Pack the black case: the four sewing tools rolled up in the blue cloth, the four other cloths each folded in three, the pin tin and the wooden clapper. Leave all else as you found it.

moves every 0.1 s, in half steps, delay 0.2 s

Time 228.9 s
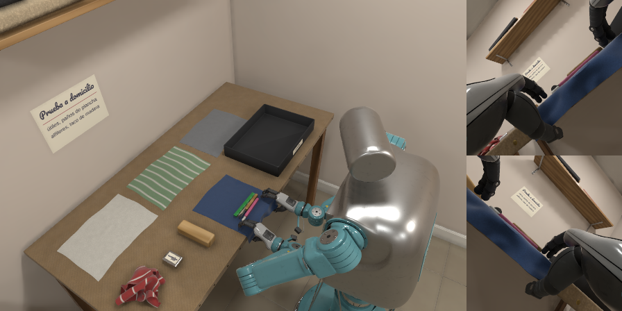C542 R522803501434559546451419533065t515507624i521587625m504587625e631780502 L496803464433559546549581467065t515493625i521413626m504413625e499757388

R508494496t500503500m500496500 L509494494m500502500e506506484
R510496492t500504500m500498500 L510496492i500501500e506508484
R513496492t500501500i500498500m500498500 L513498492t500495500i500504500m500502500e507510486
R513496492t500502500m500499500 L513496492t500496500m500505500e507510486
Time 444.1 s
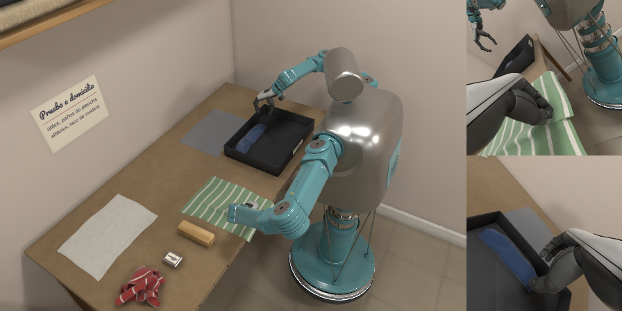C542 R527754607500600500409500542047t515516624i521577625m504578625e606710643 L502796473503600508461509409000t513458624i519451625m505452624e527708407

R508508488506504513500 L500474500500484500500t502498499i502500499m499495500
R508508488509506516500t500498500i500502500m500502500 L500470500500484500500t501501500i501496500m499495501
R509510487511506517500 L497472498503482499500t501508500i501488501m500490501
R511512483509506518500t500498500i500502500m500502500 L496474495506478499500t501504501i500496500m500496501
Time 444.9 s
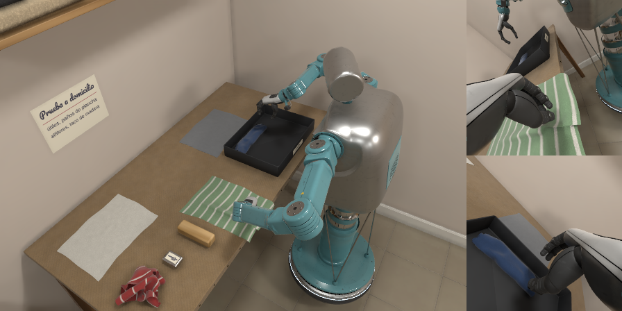C542 R529757603482598510414479547052t515513624i521581625m504581625e606715643 L502787472502599512482512402006t515464624i521442626m504443625e536704402

R511512483511506519500i500501500m500501500 L485480483519472501500t500506500i500494500m500494500
R510512485511506517500t500498500i500502500m500502500e480518487 L485480483519472501500t500502500i500498500m500498500e549516487
R507510486510506514500i500501500 L485482483518474502500t500507500i500493500m500493500e551526488
R506508487508506513500t500498500i500502500m500502500 L488484485516478501500t500502500i500498500m500498500e553530489
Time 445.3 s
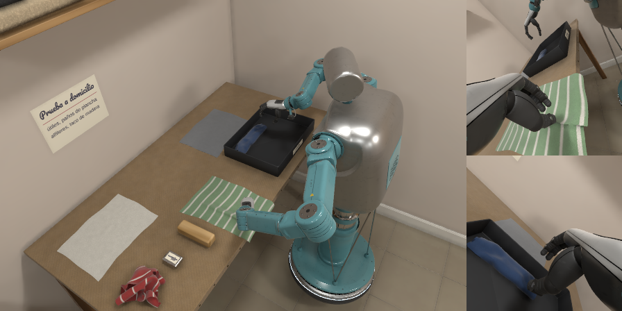C542 R531759599468593520421463549056t515512624i521582625m504582625e603721641 L498782469499597524503524403017t515469624i521437625m504437625e545703400

R507508490507504512500i500501500 L492488487513482502500t500507500i500494500m500494500e542530494
R506508492506502509500 L492492490511486502500t500509500i500491500m500491500
R503504495504502505500 L496496495506492502500
hold
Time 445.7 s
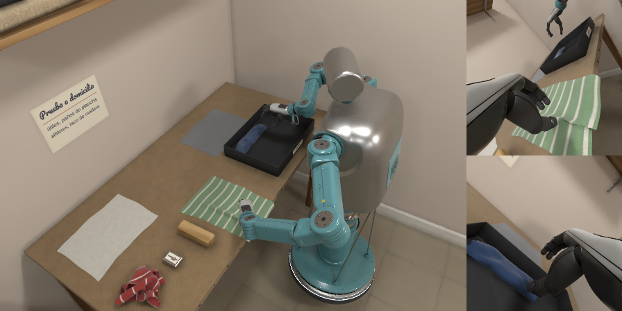C542 R532761597460588527427452550059t515510624i521584625m504584625e600724638 L496778466493594534518535408028t515475624i521432625m504431625e555709398

hold
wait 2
L499500502
L500500507 B499502500
L501500510 B497504500
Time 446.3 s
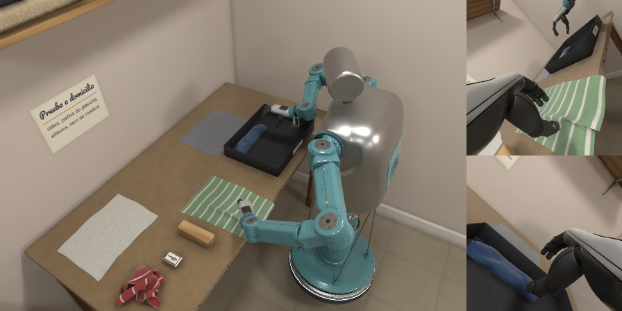C542 R532761596459587528429450549060t515509624i521584625m504584625e599725638 L495778466491593537521538410044t515483624i521423625m504423625e557710397

L502500511 B497506500
L503500514 B496507500
L501500520 B496508500
L502500523 B495510500
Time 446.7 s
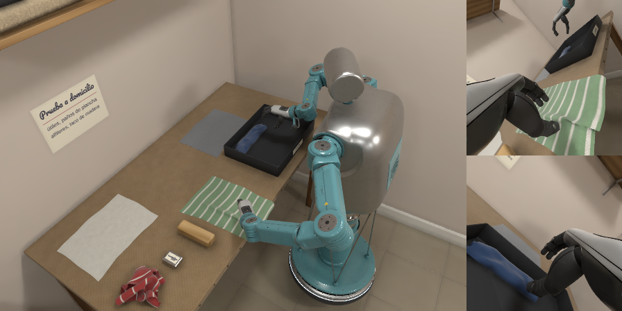C542 R532761595459587528429450549060t515509624i521584625m504584625e599725636 L495778466491593537521538410044t515483624i521423625m504423625e556710396

L502500526 B494511500
L504500527 B494512500
L505500529 B494512500
L503500531 B493513500
